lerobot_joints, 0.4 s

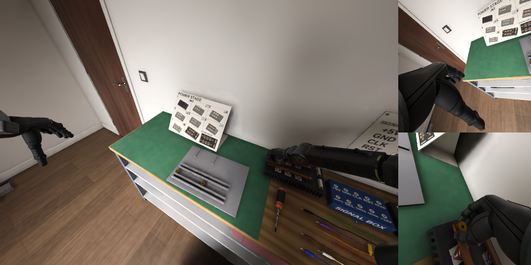R joints 96 72 -133 89 67 -19 35, 518 -450 85, 0 -1 -100, 100 3 0, 17, tips 13 23 104, 20 52 105, 5 54 106, -8 34 55, -18 33 50. L joints 153 85 -126 127 86 -80 42, 425 331 404, 0 0 -100, -100 0 0, 81, tips 13 10 103, 18 -89 104, 3 -90 105, -11 -90 102, -24 -88 86. Torso joints 835. Base. Camera 137 -11 662, 75 -10 -65, -13 -99 0
{"right_j1.pos": 96.0, "right_j2.pos": 72.4, "right_j3.pos": -132.5, "right_j4.pos": 88.9, "right_j5.pos": 66.7, "right_j6.pos": -18.6, "right_j7.pos": 35.2, "right_grip.pos": 21, "right_thumb_x.pos": 12.7, "right_thumb_y.pos": 23.5, "right_thumb_z.pos": 104.5, "right_index_x.pos": 19.8, "right_index_y.pos": 51.7, "right_index_z.pos": 105.4, "right_middle_x.pos": 5.3, "right_middle_y.pos": 53.7, "right_middle_z.pos": 105.9, "right_ring_x.pos": -8.1, "right_ring_y.pos": 34.0, "right_ring_z.pos": 55.1, "right_little_x.pos": -18.0, "right_little_y.pos": 32.9, "right_little_z.pos": 50.2, "left_j1.pos": 153.1, "left_j2.pos": 84.6, "left_j3.pos": -126.2, "left_j4.pos": 126.8, "left_j5.pos": 85.8, "left_j6.pos": -80.4, "left_j7.pos": 41.8, "left_grip.pos": 100, "left_thumb_x.pos": 12.6, "left_thumb_y.pos": 10.4, "left_thumb_z.pos": 103.3, "left_index_x.pos": 17.7, "left_index_y.pos": -89.0, "left_index_z.pos": 104.3, "left_middle_x.pos": 3.3, "left_middle_y.pos": -89.5, "left_middle_z.pos": 105.3, "left_ring_x.pos": -10.5, "left_ring_y.pos": -90.1, "left_ring_z.pos": 102.1, "left_little_x.pos": -23.7, "left_little_y.pos": -87.9, "left_little_z.pos": 85.7, "t1.pos": 835.0, "forward.pos": 0.0, "left.pos": 0.0, "turn_left.pos": 0.0}

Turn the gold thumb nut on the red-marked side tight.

{"right_j1.pos": 93.9, "right_j2.pos": 72.9, "right_j3.pos": -129.6, "right_j4.pos": 90.5, "right_j5.pos": 58.0, "right_j6.pos": -21.9, "right_j7.pos": 46.3, "right_grip.pos": 0, "right_thumb_x.pos": 13.7, "right_thumb_y.pos": 32.7, "right_thumb_z.pos": 102.5, "right_index_x.pos": 18.9, "right_index_y.pos": 47.6, "right_index_z.pos": 104.3, "right_middle_x.pos": 5.4, "right_middle_y.pos": 46.8, "right_middle_z.pos": 103.5, "right_ring_x.pos": -8.1, "right_ring_y.pos": 34.0, "right_ring_z.pos": 52.1, "right_little_x.pos": -16.9, "right_little_y.pos": 32.9, "right_little_z.pos": 47.8, "left_j1.pos": 153.1, "left_j2.pos": 84.6, "left_j3.pos": -126.2, "left_j4.pos": 126.9, "left_j5.pos": 85.8, "left_j6.pos": -80.4, "left_j7.pos": 41.8, "left_grip.pos": 100, "left_thumb_x.pos": 12.6, "left_thumb_y.pos": 10.4, "left_thumb_z.pos": 103.3, "left_index_x.pos": 17.7, "left_index_y.pos": -89.0, "left_index_z.pos": 104.3, "left_middle_x.pos": 3.3, "left_middle_y.pos": -89.5, "left_middle_z.pos": 105.3, "left_ring_x.pos": -10.5, "left_ring_y.pos": -90.1, "left_ring_z.pos": 102.1, "left_little_x.pos": -23.7, "left_little_y.pos": -87.9, "left_little_z.pos": 85.7, "t1.pos": 834.9, "forward.pos": 0.0, "left.pos": 0.0, "turn_left.pos": 0.0}
